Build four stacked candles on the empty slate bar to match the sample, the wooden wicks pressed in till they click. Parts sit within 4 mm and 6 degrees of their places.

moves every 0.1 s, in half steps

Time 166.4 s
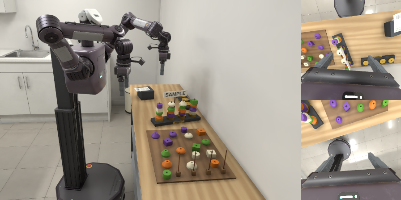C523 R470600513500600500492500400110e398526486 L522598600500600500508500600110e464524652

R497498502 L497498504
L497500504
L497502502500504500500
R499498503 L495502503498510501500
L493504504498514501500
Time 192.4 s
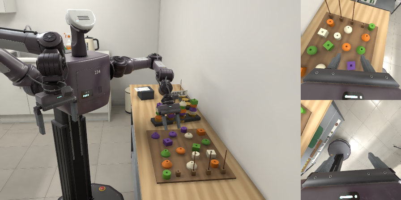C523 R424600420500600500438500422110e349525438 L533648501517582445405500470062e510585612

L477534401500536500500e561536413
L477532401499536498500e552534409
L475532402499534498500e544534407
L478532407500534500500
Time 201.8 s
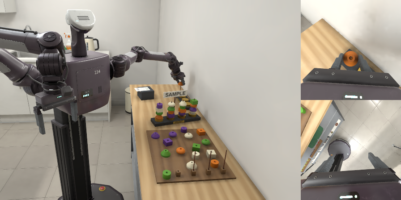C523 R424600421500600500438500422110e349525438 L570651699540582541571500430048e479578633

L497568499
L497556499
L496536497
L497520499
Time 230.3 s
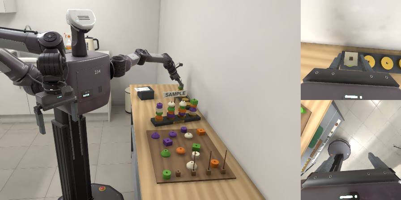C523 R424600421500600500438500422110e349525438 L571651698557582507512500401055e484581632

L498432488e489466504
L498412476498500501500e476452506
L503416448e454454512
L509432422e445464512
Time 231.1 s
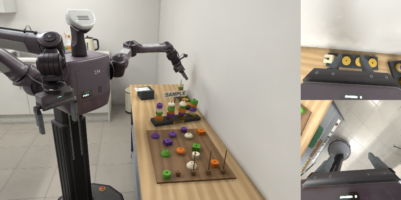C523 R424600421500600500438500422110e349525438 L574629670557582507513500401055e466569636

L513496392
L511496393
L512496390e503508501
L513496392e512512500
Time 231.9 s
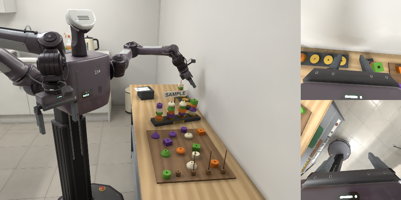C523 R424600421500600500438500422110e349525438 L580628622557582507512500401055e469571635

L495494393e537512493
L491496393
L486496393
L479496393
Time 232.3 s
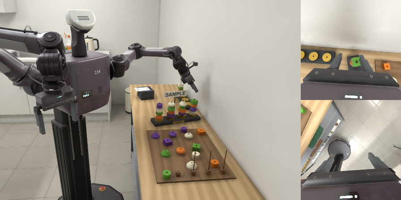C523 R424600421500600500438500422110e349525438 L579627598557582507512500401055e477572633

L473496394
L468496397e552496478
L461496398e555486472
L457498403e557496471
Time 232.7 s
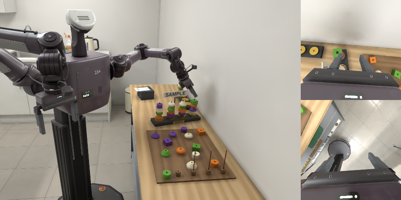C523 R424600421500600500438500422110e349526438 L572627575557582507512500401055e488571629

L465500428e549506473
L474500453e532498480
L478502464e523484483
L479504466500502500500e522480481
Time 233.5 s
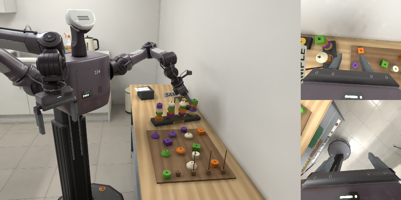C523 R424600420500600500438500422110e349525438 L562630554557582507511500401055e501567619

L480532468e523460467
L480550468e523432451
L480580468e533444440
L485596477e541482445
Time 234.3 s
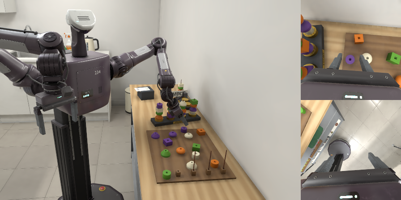C523 R424600420500600500438500422110e349526439 L557660546557582507511500401055e513558601

L497510502
hold
hold
hold
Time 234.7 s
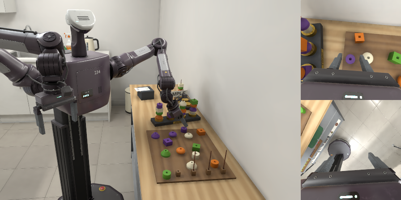C523 R424600420500600500438500422110e349526439 L557661546557582506511500401055e514558601

hold
hold
hold
L497498504
hold
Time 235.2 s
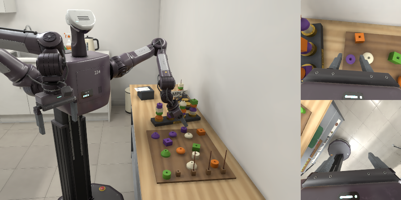C523 R424600420500600500438500422110e349526439 L557661546557582506511500401055e514558601

hold
hold
Le503488489
Le504470475
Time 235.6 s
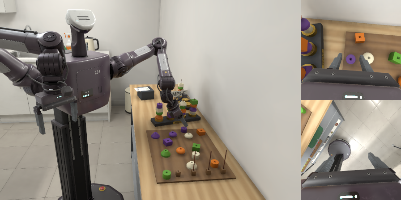C523 R424600420500600500438500422110e349525439 L557661546557582506511500401055e514557601

Le504462466
Le503458460
Le500468468
hold
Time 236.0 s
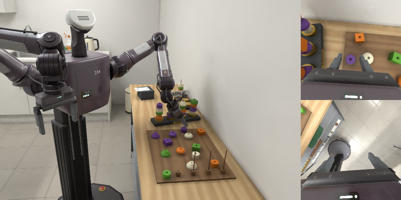C523 R424600420500600500438500422110e349526438 L557661546557582507511500401055e514549594

hold
hold
hold
L498500501
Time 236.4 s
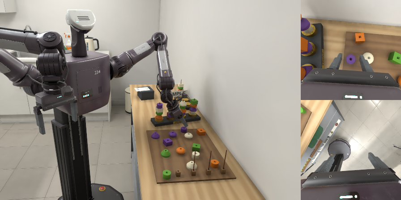C523 R424600420500600500438500422110e349526439 L557661546557582506511500401055e514549594

L498504501500500500495
L498516501
L497530499
L498542501
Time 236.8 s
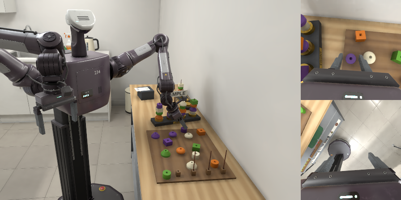C523 R424600420500600500438500422110e349526439 L557666546557582507511500401050e516551592

L498542501
L497530499
L497516499
hold
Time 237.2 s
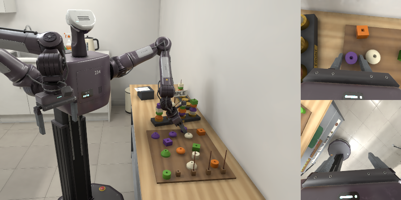C523 R424600420500600500438500422110e349526439 L557672546557582507511500401050e519555589

L498498501
hold
hold
L498500501500500500460
L498498501500500500460
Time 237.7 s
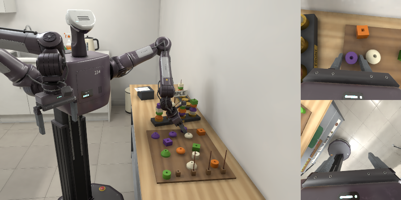C523 R424600420500600500438500422110e349526439 L557672546557582507511500401050e519555589

L498498501500500500460
L498498501500500500460
L498500501500500500490
L498500501500500500490
L498492501500500500490
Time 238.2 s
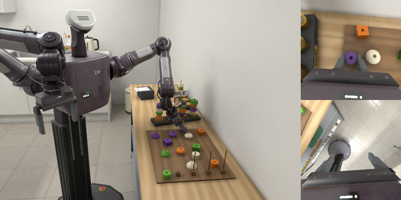C523 R424600420500600500438500422110e349526439 L557672546557582507511500401036e519555589

L498476501
L498450501
L497420504e467458527
L498400505e455450534
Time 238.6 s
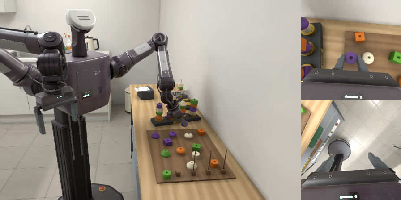C523 R424600420500600500438500422110e349526439 L557659546557582506511500401036e514550594

L501394511500498500500e447454541
L504394523e440460545
L509398536502496499500
L511406549502494499500
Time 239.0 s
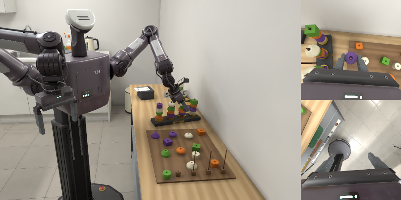C523 R424600420500600500438500422110e349525438 L559637552557582507513500401036e501541605

L514418566500494500500
L518434582500492500500e424484545
L522452593500492500500e429484533
L524466601502490499500
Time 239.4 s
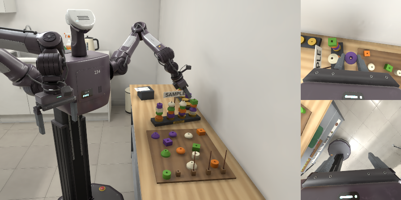C523 R424600421500600500438500422110e349525438 L563624570556582510518500402036e484537615

L525474603502490499500
L525476603500490500500
L523476604500492500500e459514525
L522476602502492499500e468520525
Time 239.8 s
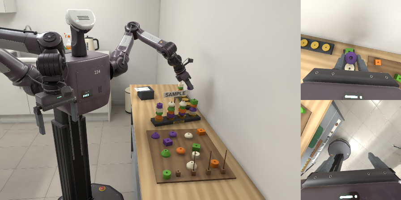C523 R424600420500600500438500422110e349525438 L569619593555582514525500403036e472537621

L522478602500490500500
L521478603500490500500
L519480604502490499500
L516482603501490497500
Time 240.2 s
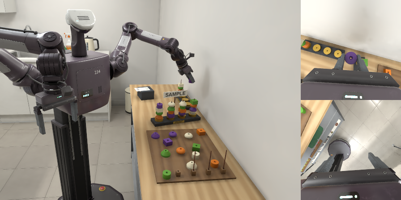C523 R424600421500600500438500422110e349525438 L574615616554582519532500405036e468538623

L510484604499490498500
L504486605500490500500
L499490608502490499500
L491494608502490499500
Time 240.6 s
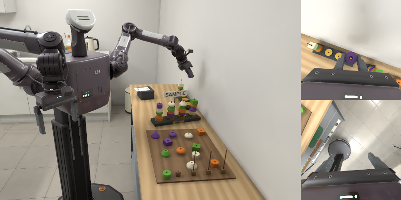C523 R424600421500600500438500422110e349525438 L576613640553582522539500408036e466539623

L486498606502490499500
L479504606500490500500
L472508602500490500500
L467510601502490499500
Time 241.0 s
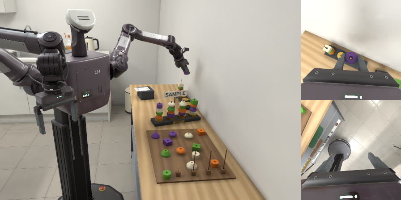C523 R424600421500600500438500422110e349525438 L572615663551582526546500411036e465541625

L461514599502492499500
L460520596500492500500
L459528594500492500500
L461536586500492500500
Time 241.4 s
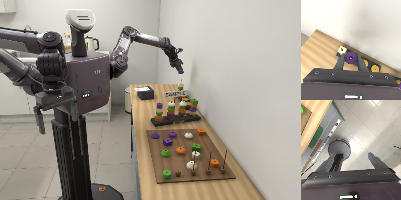C523 R424600421500600500438500422110e349525438 L563621684549582529551500414036e464545627

L466548567502494499500
L477550545502496499500
L488538520
L495522503500498500500
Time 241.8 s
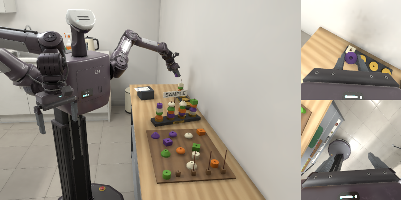C523 R424600421500600500438500422110e349525438 L560630693548582531553500415036e465551630

L496512497
L496504497
L497502499
hold
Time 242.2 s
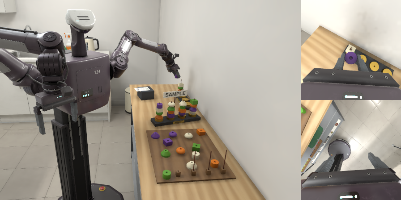C523 R424600421500600500438500422110e349525438 L560632692548582531554500416036e466551630

hold
hold
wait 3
L496496497
hold
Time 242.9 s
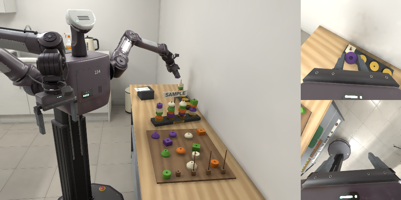C523 R424600421500600500438500422110e349525438 L560632692548582531554500416036e466551630

hold
L508500507
L520504516
L535508522
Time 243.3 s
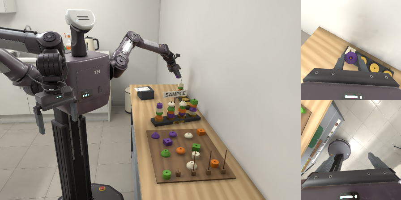C523 R424600421500600500438500422110e349525438 L563633694548582531554500416036e469553630

L540510526
L531514519
L517516511
L505518504
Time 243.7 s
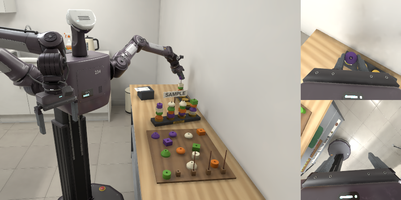C523 R424600421500600500438500422110e349525438 L570637698548582531553500415036e478559630

L497522502
L496534500
L497542499
L499534498
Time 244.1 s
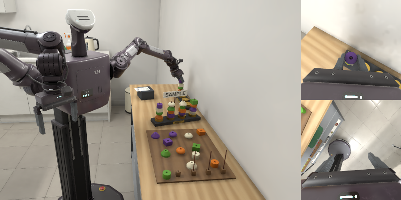C523 R424600421500600500438500422110e349525438 L570645698548582531554500416036e479563631

L499520498
L496506500
hold
L497502499
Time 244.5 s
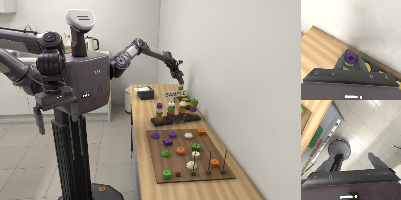C523 R424600420500600500438500422110e349525438 L570646698549582531554500416036e479564631

L497502499
L497502499500500500514
hold
hold
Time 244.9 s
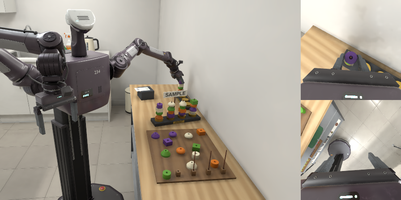C523 R424600421500600500438500422110e349525438 L570647698548582531554500416048e480564631

hold
L497494499
L494476497
L488456495
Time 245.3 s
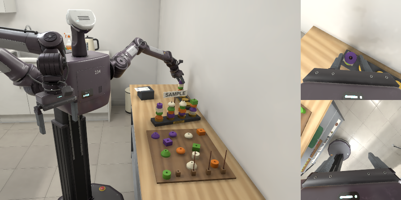C523 R424600421500600500438500422110e349525438 L569644698548582531554500416050e479563631

L483430486e470468500
L480408477500502500500e461452496
L480400463499506498500
L480404452498510501500
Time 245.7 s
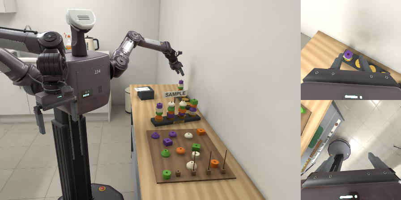C523 R424600421500600500438500422110e349525438 L566624692550582530551500414050e470552630

L482416435498512501500
L483428420500516500500
L485446408500518500500
L486464398498520501500
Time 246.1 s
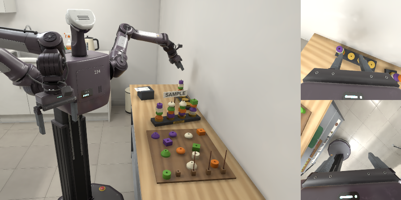C523 R424600421500600500438500422110e349525438 L562610674552582524541501409050e459541626

L490482391498522501500
L492494388497524499500e456512506
L493506389497524499500e456542524
L494514391500524500500e469556531
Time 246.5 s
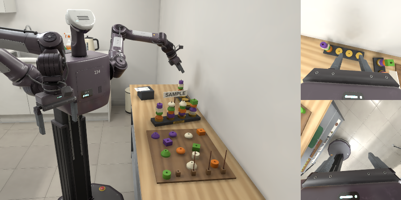C523 R424600420500600500438500422110e350525438 L561610649556582514524500403050e449542626

L493518389500524500500e479564532
L495518388498524501500e492570532
L495516388498524501500e504568528
L495516388500524500500e510546517
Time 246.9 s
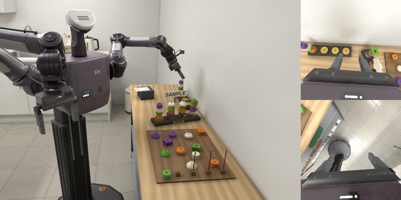C523 R424600421500600500438500422110e349525438 L560614625557582504506500400050e447557633

L494514391500524500500e514520508
L493516389500524500500e519510505
L493516389500524500500
L493516389498524501500
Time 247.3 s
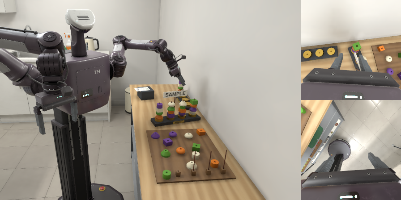C523 R424600420500600500438500422110e349525438 L559618601557582494488501401050e451560635

L492516390498524501500
L492518392500524500500
L492516392499524498500
L492516390498524501500e561514498
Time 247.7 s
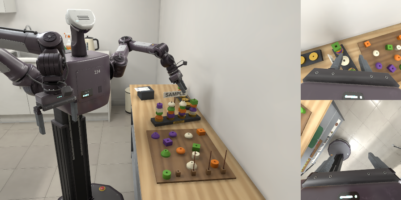C523 R424600420500600500438500422110e349525438 L558622576555582483470500405050e460561635

L493516389500524500500e574518493
L493516389500522500500e579520490
L492516392500522500500e584524483
L492516392500524500500e587534479
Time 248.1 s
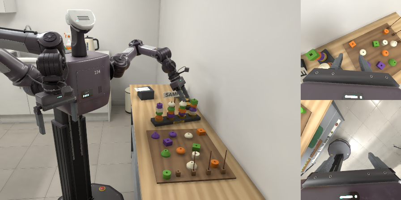C523 R424600420500600500438500422110e349525438 L557626552551582474454500411050e478566632

L492516390499524498500
L492516392499524498500
L491516393500524500500
L490516391498524501500
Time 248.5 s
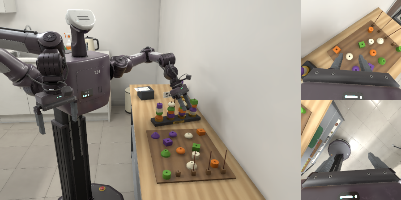C523 R424600420500600500438500422110e349525438 L555630528545582465438500422050e498576623

L492516390498522501500
L492516392500522500500
L491516393500524500500
L491516393499524498500
